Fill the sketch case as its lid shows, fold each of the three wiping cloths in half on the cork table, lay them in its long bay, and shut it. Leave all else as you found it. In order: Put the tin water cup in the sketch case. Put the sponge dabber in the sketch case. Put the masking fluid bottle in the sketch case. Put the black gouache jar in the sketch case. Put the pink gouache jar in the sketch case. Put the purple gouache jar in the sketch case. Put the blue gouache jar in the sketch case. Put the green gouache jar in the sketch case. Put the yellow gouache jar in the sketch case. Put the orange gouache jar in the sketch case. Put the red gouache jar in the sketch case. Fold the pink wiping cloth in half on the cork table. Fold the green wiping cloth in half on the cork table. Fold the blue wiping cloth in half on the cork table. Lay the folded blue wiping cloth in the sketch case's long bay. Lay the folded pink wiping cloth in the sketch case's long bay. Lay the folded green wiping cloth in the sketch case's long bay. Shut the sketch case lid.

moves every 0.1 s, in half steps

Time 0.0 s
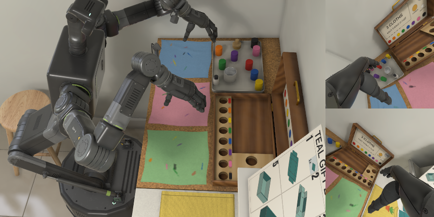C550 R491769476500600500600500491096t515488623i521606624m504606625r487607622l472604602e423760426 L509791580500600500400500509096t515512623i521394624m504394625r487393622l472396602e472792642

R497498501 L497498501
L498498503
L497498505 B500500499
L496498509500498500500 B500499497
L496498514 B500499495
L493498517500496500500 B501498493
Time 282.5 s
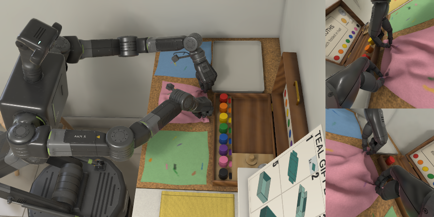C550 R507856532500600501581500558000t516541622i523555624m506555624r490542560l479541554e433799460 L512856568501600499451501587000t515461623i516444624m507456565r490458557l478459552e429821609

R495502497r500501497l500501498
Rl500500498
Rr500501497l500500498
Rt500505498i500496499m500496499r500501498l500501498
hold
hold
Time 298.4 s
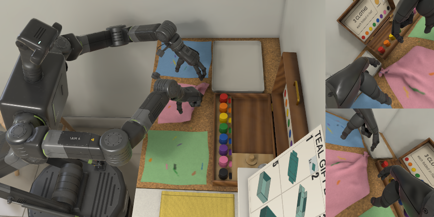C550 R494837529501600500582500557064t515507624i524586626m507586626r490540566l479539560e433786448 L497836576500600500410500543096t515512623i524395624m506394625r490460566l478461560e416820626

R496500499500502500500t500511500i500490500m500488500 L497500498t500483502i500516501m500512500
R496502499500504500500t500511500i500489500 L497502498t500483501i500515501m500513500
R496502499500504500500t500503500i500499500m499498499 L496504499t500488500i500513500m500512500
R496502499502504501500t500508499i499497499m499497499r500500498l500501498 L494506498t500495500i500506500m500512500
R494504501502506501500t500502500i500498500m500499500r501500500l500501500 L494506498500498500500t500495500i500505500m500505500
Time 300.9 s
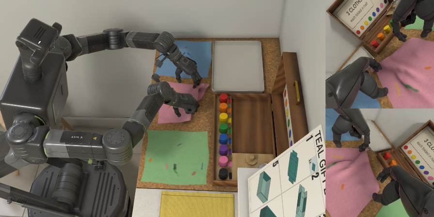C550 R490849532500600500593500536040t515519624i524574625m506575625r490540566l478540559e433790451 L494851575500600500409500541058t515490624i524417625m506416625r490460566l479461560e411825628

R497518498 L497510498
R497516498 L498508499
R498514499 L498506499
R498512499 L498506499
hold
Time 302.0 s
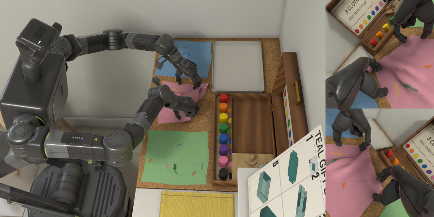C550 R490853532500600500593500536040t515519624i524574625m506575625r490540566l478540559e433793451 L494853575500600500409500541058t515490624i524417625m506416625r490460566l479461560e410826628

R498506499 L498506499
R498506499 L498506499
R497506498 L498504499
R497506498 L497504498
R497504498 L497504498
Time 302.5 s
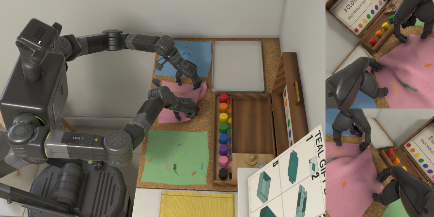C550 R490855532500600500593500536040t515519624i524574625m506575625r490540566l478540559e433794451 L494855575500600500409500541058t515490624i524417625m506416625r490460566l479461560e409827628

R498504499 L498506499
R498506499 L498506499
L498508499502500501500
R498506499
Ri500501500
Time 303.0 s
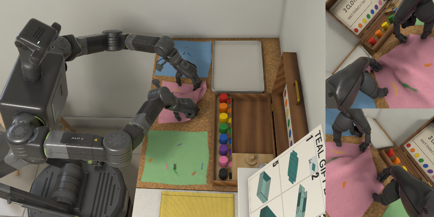C550 R490855532500600500593500536041t515519624i524574625m506575625r490540566l478540559e433794452 L494856575500600500409500541058t515490624i524417625m506417625r490460566l479461560e410827628

Lm500500501
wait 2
L498506499t500499500
Rt500501500
hold
Li501499500
Lt500498500
Ri501502501
Lm500499501
Li500499500
Rt500504500i500498500m500498500 Lt500496500i499503500m500502500
R497504498t500506500i500495500m500495500 Lt500494500i499505500m500505500
hold
Rm500495500 Li500505500
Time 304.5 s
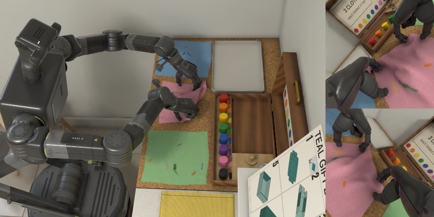C550 R490855532500600500593499536034t515523625i524573626m506571625r490540566l478540559e433794452 L494856575500600500409500541056t515490624i524420625m506418625r490460566l479461560e410827628

Rt500507498i500495499m500498499r500500499 Li500505500m500505500
Rt501513497i499492498m500495498r500500497l500500498 Li500505500m500501500
Rt501517496i499489498m500493498l501500497 L496504499t500497500i500501500m500502500
Rt501512497r500500497 Lt501489499i500504499m500505499r500500498l500500498
R498504496r500500497l501501498 L496506499t501483498i499507499m500509499r500500497
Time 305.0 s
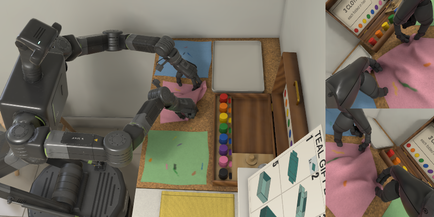C550 R490856532500600500593500536010t516539621i523565624m506563623r490540563l479540557e433795452 L494855575500600500409500541051t515487624i524424625m506418625r490460566l479461559e410827628

Rt500499501r500500497l501500498 Lt501482498i499508499m500510499l500500497
R498504496t499495502i500499500m500501501r500500497l500500498 Lt501484498i499508499m500510499r500500497
Rt499494502r500500497l500500498 Lt501489498i500510499m500509499r500500497l501500497
R497506498t499495502i500500501r500501498l500501498 Lt500496499m500505499r500500497
Rt500496501m500501501r500502500l500501499 L494506501t499501501i500508500m500502500r500500497l501499498
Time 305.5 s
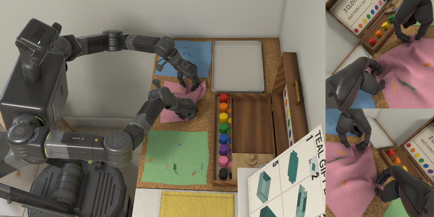C550 R491856532500600500593500536013t515535623i523563624m506563624r490540559l479540554e433795452 L494856575501600500409501541020t516467622i523431625m506432624r490460561l479461555e410827628

Rt500497501i500501501l500500501 Lt499504502r500500497l500500498
Rr499500502l500499502 Lt499505502i500504500m500500501r500499498l500499498
Rt500498501r500499503l500499503 Li500505500
Rr500499503 L496508499m500501501r499498501l500499501
Rl501500502 Lt500502500r499499502l500500502
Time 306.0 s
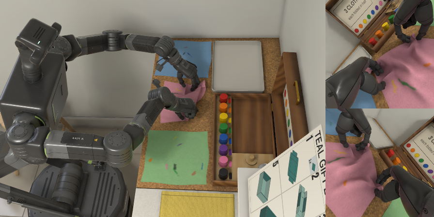C550 R490856532500600500593499536016t515533624i523563625m506564625r490540562l478540556e433795452 L494855575501600500409501541025t515472624i524432626m506433624r490459559l479460553e409827628

Rr500500502 Lr500500503l500501503
Lt500497500i499507499m500502500
R497506498t500497501i501501501r500500502l500500501 Lt501493499i499508498m500504499r500500499l500500499
Rr500500502l500500502 Lt501492499i499509498r500500497
R497504498r500500502 L494508501t500495499m500503499l501499498
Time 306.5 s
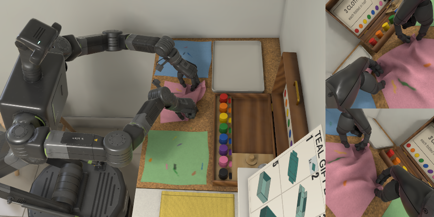C550 R491856532500600500593500536016t515533624i523562625m506564625r490540565l479540558e433795452 L495855575501600499409501541018t516467623i524433626m506436624r490459560l478460554e410827628

Rt500496500 Lt499500500i500507499m500501500r500499498l501499498
R495506497t499496500i500503500l500499501 Lt499503501
Rt499496500 L493506500m500499501r500499500l500500501
Rt499497501i501503501 Lt500503501r500500502l500501502
Lr500501503l500501503
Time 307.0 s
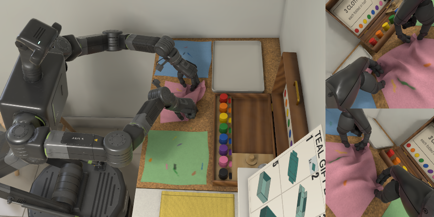C550 R490856532500600500593500536019t515530624i523563625m506564625r490540566l479539560e433795452 L494855575501600500409501541018t515468624i524434626m506437625r490458559l479459554e409827628

Rt500501500i500502501 Lr500501503
Rt501507498i500499499m500497499r500500498l500501498 Lt500501500r500501503l500501502
Ri500498499m500496499r500500497l501500497 Lt500499500m500501500l500501502
Rt501512497i500495499m500494498 Lt501494498i499509498m500503499
R497504498t501512496i499494499m500494498r500500497l501501497 Lt501488496i498512497m500506498r499499498l501499498
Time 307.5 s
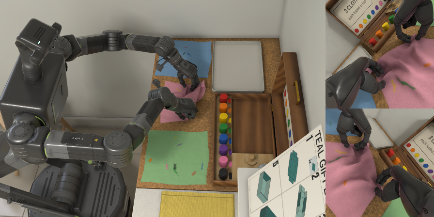C550 R491856532500600500593500536010t516537622i524563624m506560624r490540563l479539557e433795452 L494855575501600500409501541017t515468624i524435626m506437625r490460563l478461557e410827628

Ri499494499r500500497l501500497 L493508500t501486495i498513496m499507497r500500497
Rt500507498i499494499m500496499 Lt501490497
R497504498t500503499i500496499r500500497l500500498 Li499507498r500499497l500499498
Rt500502500m500498500l500500498 Lm500501500r500499497l500500498
R497506498t500501500i500498499r499501497l500500498 L497504501t500500501
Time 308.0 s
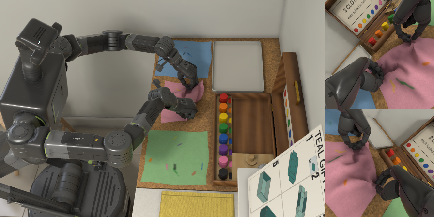C550 R491856532500600500593500536000t517544621i523559624m506557623r491540559l479540554e433795452 L494856575500600500409500541000t517455620i523444624m505444622r490459559l479459554e409827628

Rt499498501i500499500m500500501l500501498 L497506501t500502501i500503500m500500501r500499498l500499498
Rt499496502i500500501m500501501 Lt499504502m500499502r499499498l500499498
Rt499495502i500501501r500502500l500501500 Lt499505502i500501501
Rt499495502r500501501l500500501 Lt499505502m501498501r499500500l501500500
Rr500500503l500500503 Lt499505502r500500502l501501502
Rt499496502r500499503 Lm500499501r500501503l501501503
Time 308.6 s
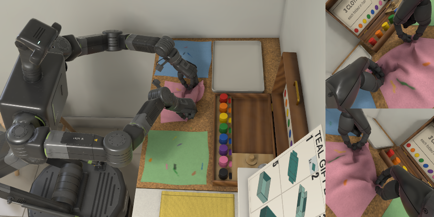C550 R491856532500600500593500536003t516540623i523559624m506558624r490542559l478540553e433795452 L494856575501600500409501541001t516460622i523445625m506443624r490458557l479459552e410827628

Rm500501501r500499503l501499503 Lt500505502r500501504l500501503
Rt500498500i500500501m500499500r500500503 Ll500501503
R497504498t500503499i500497500m500497499r500500501l501500500 Li501500500r500500503
Rt500504498m500496498r500501498l500501498 Ll501501502
R497502498i500497499 Lr500500502
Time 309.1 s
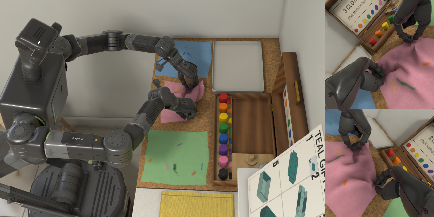C550 R491856532500600500593500536001t516541622i523558625m506557624r490541561l479540555e433795452 L494856575501600500409501541001t516460623i523445625m506443625r490459562l479460556e410827628

Rt500504499i500497499m500497499r500500497l500500498 Lr500501502l500500502
Rr500501497l500501498
Ll500500501
Rr500501498l500501498 Lr500500501
Rr500501498 Lt499506502
Rt500504499
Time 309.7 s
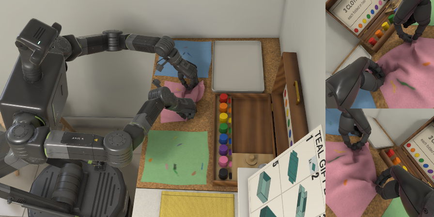C550 R491856532500600500593500536000t516542622i523557625m506556624r490543556l478542551e433794452 L494856575500600500409500541001t516460623i524446625m506443625r490460564l478461558e410827628

hold
Ri499497499 L498498499500500500500
Li500500501
L496498499t499505501
L493496500502500501500
L494490501
L497486501t500502501
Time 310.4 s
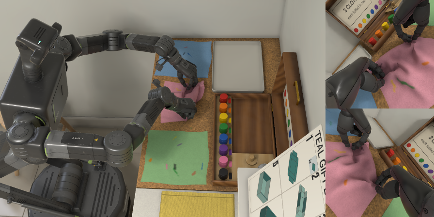C550 R491856532500600500593500536000t516542623i523557624m506556624r490543556l478542551e433794452 L494855575500600501409500541005t515464624i524445626m506443625r490460564l478461558e410827628

L498482499i500499500m501499501r500500502l500500501
Lt500503501i500493500m501496501
L499492497t500503500
Li500495500m500497500
hold
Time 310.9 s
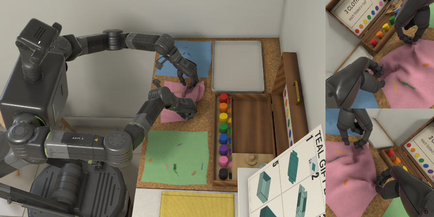C550 R491856532500600500593500536000t516542623i523557625m506556624r490543556l478542551e433794452 L494853575500600500409500541014t515467624i524439626m506438626r490460566l478461559e410826628

hold
R498498499500500500500
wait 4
L497494501499500497500t500505500i500495500m500495500
L496490499498500496500t500511500i500490500m500490500
L496490499498500496500t500515500i500485500m500485500
L496492499t500518500i500483500m500483500
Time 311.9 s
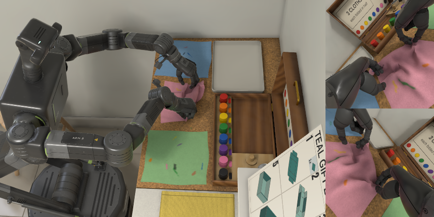C550 R491856532500600500593500536000t516542623i523557624m506556624r490543556l478542551e433794452 L494852575502600499409502541032t515477624i524430626m507429626r490460566l478461559e409826628

L497494501499500497500t500515500i500485500m500485500
hold
hold
hold
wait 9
L501502498
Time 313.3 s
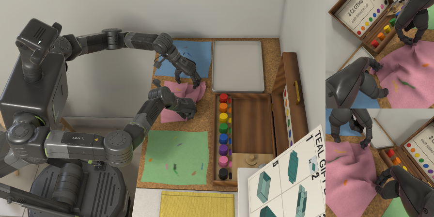C550 R491856532500600500593500536000t516542623i523557624m506556624r490543556l478542551e433794452 L494852575503600499409503541062t515492624i524415626m507415626r490460566l478461559e409826629

L501506498
L503510499
L503508499
L503508499499500502500
L501506498
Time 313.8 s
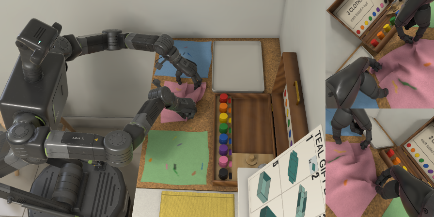C550 R491856532500600500593500536000t516542623i523557624m506556624r490543556l478542551e433794452 L495854576502600499409503541062t515492624i524415626m507415626r490460566l478461559e409827628

L501502498
hold
hold
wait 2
L498502499
L498506499
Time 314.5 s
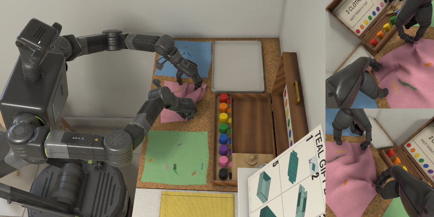C550 R491856532500600500593500536000t516542623i523557624m506556624r490543556l478542551e433794452 L495855576502600498409502541062t515492624i524415626m507415626r490460566l478461559e409827628

L498508499
L498508496
L497508498
L497510498
hold
hold
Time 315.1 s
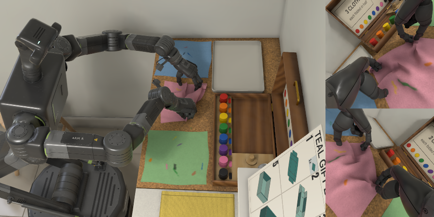C550 R490856532500600500593500536000t516542623i523557624m506556624r490543556l478542551e433794452 L495855575502600499409502541063t514492624i524415626m507415626r490460566l478461559e409827628

Lt502499501
hold
hold
Lt502499500
hold
L498508499
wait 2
Lt503498501
Lt501494500i500504500m500505500
L496508499t501495500
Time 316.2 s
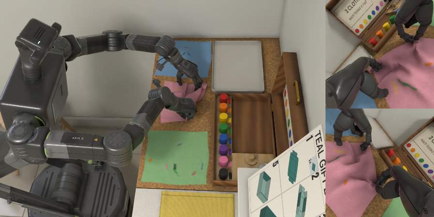C550 R490856532500600500593500536000t516542623i523557624m506556624r490543556l478542551e433794452 L495855575501600499409502541061t514492624i524417626m507417626r490460566l478461559e410827628

Li500504500m500505500
Lt501495500i500505500m500505500
Lt501494500
hold
hold
Li500503499m500503499
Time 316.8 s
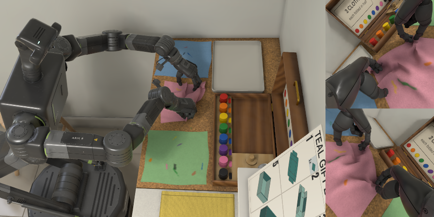C550 R490856532500600500593500536000t516542623i523557624m506556624r490543556l478542551e433794452 L495855575501600499409502541054t514491624i524422626m507422626r490460566l478461559e409827628

Lt501486499i499507499m500506498r500500497l501500498
Lt502479498i499510499m499510498
Lt502476497i499509499m499509498r500500497l501499497
L501506498t502478498i500506499r500500497
Lt501486499m500503500r500500497l501500498
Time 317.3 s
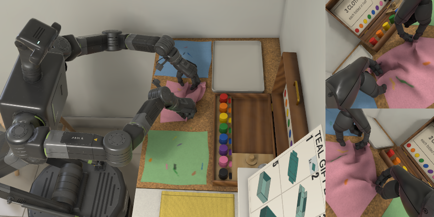C550 R490856532500600500593500536000t516542623i523557624m506556624r490543556l478542551e433794452 L495856576501600499409501541030t515478624i523434624m506433623r490460562l479460556e409827628

Lt501493499r500500497l500500498
Lt500506501i501489502m501489503r500499503l500500502
L498498499500500500500t500507501m501489502l500500502
Lt500507501
Lt500507501r500500502l500500502
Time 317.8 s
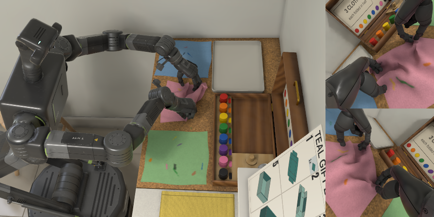C550 R491856532500600500593500536000t516542623i523557624m506556624r490543556l478542551e433794452 L495855575501600499409501541043t515482624i524424626m507424625r490459565l479460557e410827628

hold
Lt501506500
Lr500501501l500500501
Ll500501501
L498500499t500496500i500507499m500505500
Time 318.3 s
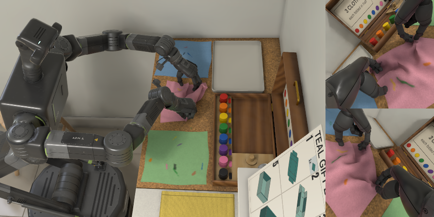C550 R491856532500600500593500536000t516542623i523557624m506556624r490543556l478542551e433794452 L495855576501600499409501541047t515485624i524423626m507423625r490460566l478461559e409827628

L498504499t500495500
L498506499m500505500
L498508499t500495500m500504500
Lt500495500
hold
Lt500494500
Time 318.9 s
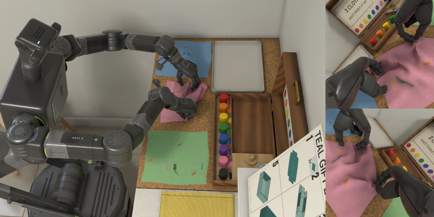C550 R490856532500600500593500536000t516542623i523557624m506556624r490543556l478542551e433794452 L495855576501600499409501541038t515483625i524430625m507430625r490460566l478461560e409827628

hold
Lt500495499m500502499
Lt501487498i499504499m499506498r500499498l501499498
Lt501480496i499508499m499509497r500500497
Lt501477495i499509498m499508497r500500497l501499497
L502506497t501477495m500506498r500500497
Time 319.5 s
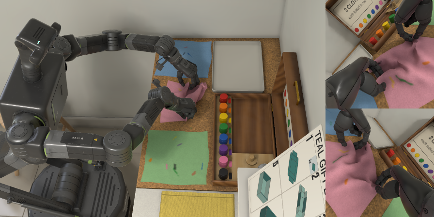C550 R490856532500600500593500536000t516542623i523557624m506556624r490543556l478542551e433794452 L494856576500600499409501541018t515472623i523438623m506439622r490460563l479460557e409827628

L499498497500500500500t500498500i500498501m501498502r500500502l500501502
L498494499t500497500i500500501m500500502r500499500l500500501
Lt501494499i500504500m500505500r500499498l500500498
Lt501489497i500506499m500507498r500500497l501500497
Lt501489497i499507499m500507498r500500497l501500498
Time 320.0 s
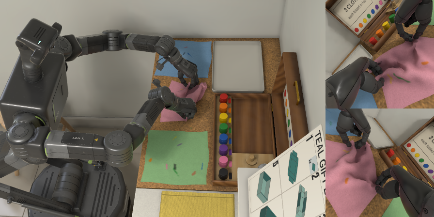C550 R491856532500600500593500536000t516542623i523557624m506556624r490543556l478542551e433794452 L495856576500600499409500541002t516460620i523443623m506444622r490459562l479460555e409827628

Lt500496500r500500497l500499498
Lt499500501i500502500m500502501l500500498
Lt499501501r500500497l500500498
Lt499502501i501501500r500499497l500499498
Lt499503501i500500501m500500501r499499498
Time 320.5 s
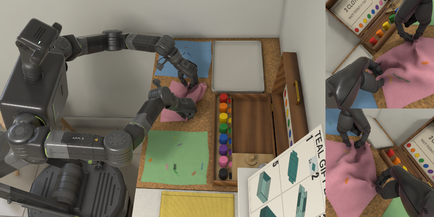C550 R491856532500600500593500536000t516542623i523557624m506556624r490543556l478542551e433794452 L495856576500600499409501541002t516462622i523444624m506446623r490459557l479459552e409827628

Lt500502501r499499500l500499500
Lt500496499i500503499m500502499
Lt500494499i500504499m500504499r500499500l500500499
Lr500499499
Lr500499498
Lt500494498i499504499m500504498l500499499
hold
Lt500493498
Lm499504499
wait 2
Li499504499m500505498
